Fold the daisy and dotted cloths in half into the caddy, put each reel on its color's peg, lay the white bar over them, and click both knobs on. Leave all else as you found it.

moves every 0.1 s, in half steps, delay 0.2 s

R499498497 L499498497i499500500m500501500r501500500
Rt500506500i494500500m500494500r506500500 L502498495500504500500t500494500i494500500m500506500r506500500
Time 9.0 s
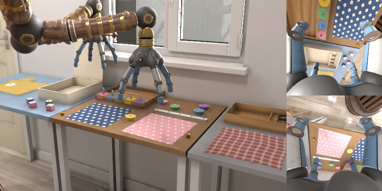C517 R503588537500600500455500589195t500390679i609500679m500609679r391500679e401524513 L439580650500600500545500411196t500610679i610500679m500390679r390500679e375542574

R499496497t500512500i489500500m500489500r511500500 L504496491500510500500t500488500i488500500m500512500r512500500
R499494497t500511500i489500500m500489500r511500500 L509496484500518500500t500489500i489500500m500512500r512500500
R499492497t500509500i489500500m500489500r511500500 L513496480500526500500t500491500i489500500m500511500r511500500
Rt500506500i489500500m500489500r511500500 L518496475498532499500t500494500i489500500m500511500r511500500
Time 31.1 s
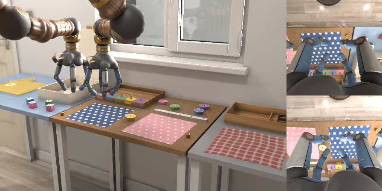C517 R454606582496600494476505597056t500462679i538500679m500538679r462500679e487520487 L416606602496600494403495475056t500538679i538500679m500463679r462500679e393521506

R496538498e498538505 L496538498e501538507
R498538499e498538505 L496538498e501538507
R498536499e498538505 L498536499e501538507
R498534499e499538506 L498534499e503536508
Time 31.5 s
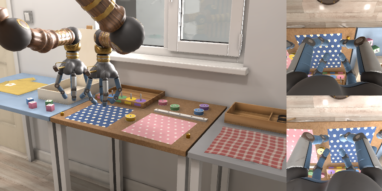C517 R454614582496600494476505597056t500462679i538500679m500538679r462500679e486528487 L416614602496600494403495475056t500538679i538500679m500463679r462500679e392530506

R498534499e499538506 L496536498e504536506
R498530499e502536505 L496530498e504536506
R496518498e502526505 L498516499e504528506
Le504510506
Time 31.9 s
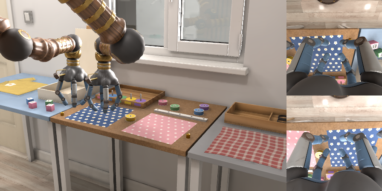C517 R454621582496600494476505597056t500462679i538500679m500538679r462500679e487537487 L416621602496600494403495475056t500538679i538500679m500463679r462500679e393539506

hold
hold
hold
hold
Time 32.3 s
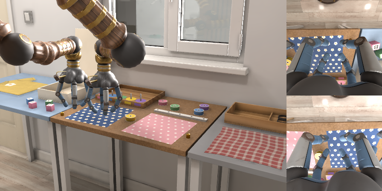C517 R454622582496600494476505597056t500462679i538500679m500538679r462500679e487538487 L416622602496600494403495475056t500538679i538500679m500463679r462500679e393540505

R496512498 L496514500
R495528498498498499500 L494530499
R493542497 L490544498
R492548499 L491548496499498497500
R495542498 L493542497
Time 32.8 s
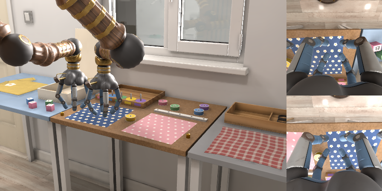C517 R454626582497600493475506597056t500462679i538500679m500538679r462500679e485540488 L415626602496600494403495475056t500538679i538500679m500463679r462500679e391542506

R496528498 L495530498e498502510
R496518498 L496520498
R496514498 L498514499
R498508499 L498510499
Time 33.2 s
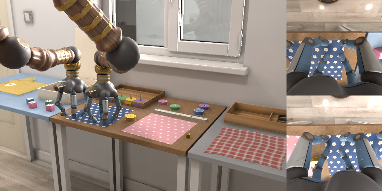C517 R453634582497600493475506597056t500462679i538500679m500538679r462500679e482542488 L414635602497600493403495475056t500538679i538500679m500463679r463500679e390543508

R497508497500498500500
L496508498m499498501
Rm499501501 Lr498498501
L495508496
